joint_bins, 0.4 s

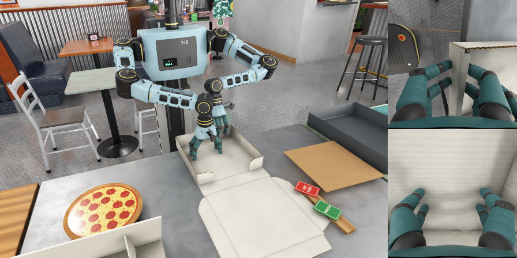R joints 76 11 -96 74 -101 78 -28, 489 -8 16, -1 0 -100, 3 -100 0, 99, tips 18 -58 131, 19 57 131, -19 57 132, -19 -57 131. L joints 58 43 -89 127 -140 86 88, 379 106 21, 32 1 -95, 95 3 32, 4, tips 19 13 128, 19 -7 126, -19 -8 126, -19 12 128. Torso joints 688. Base. Camera 1296 -306 622, -83 26 -50, 32 95 -5

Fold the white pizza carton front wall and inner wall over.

135 115 135 98 136 135 108 206 128 131 128 128 121 129 128 122 129 128 135 129 134 122 141 102 170 127 104 0 128 128 128 128 128 129 128 128 129 128 128 128 128 128 128 128
